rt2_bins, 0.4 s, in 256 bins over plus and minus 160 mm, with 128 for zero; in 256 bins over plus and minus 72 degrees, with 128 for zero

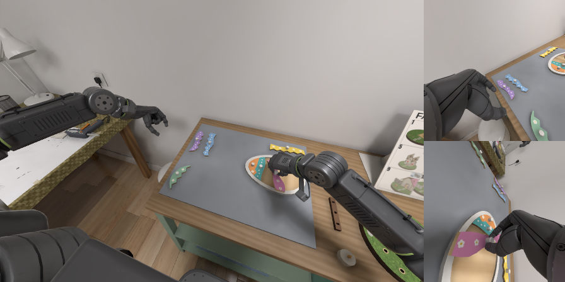R 518 -77 76, 34 -10 -94, 36 93 3, 4, tips 13 25 105, 14 47 106, 5 36 60, -8 34 53, -18 33 49. L 481 351 187, 1 -41 -91, -100 7 -5, 25, tips 12 -14 104, 13 -65 106, 5 -37 62, -8 -34 55, -18 -33 50. Base. Camera 130 29 563, 67 24 -71, 34 -94 0

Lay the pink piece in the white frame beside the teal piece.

0 153 140 122 128 128 106 255 128 128 128 128 128 128 128 128 128 128 128 128 128 128 128 128 128 128 128 128 128 177 128 128 128 128 128 128 128 128 128 128 128 128 128 128 128 128 128 128
